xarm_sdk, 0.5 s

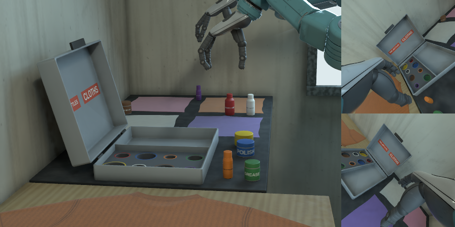R 494 -279 324, 0 0 -100, 100 0 0, 96, tips 15 -12 123, 21 106 124, 4 106 125. L 521 126 306, 0 0 -100, -98 21 0, 69, tips 15 -6 125, 21 -89 126, 4 -92 125. Base. Camera 691 1489 540, -2 -97 -25, -100 3 -3
right.set_servo_cartesian([493.8, -279.3, 323.9, 179.9, -0.1, 90.0])
right.set_gripper_position(850)
right.move_thumb(15.0, -12.0, 123.1)
right.move_index(21.2, 105.6, 124.3)
right.move_middle(4.0, 106.3, 125.3)
left.set_servo_cartesian([521.0, 126.2, 305.9, -179.9, 0.2, -102.0])
left.set_gripper_position(615)
left.move_thumb(15.3, -5.8, 125.2)
left.move_index(21.0, -88.8, 125.7)
left.move_middle(4.2, -91.7, 125.4)
base.move(0.0, 0.0, 0.0)

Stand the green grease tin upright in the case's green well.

left.set_servo_cartesian([497.5, 137.2, 313.0, -179.7, -0.2, -120.7])
left.set_gripper_position(570)
left.move_thumb(15.3, -6.5, 124.9)
left.move_index(21.0, -86.9, 125.7)
left.move_middle(4.2, -86.3, 125.3)
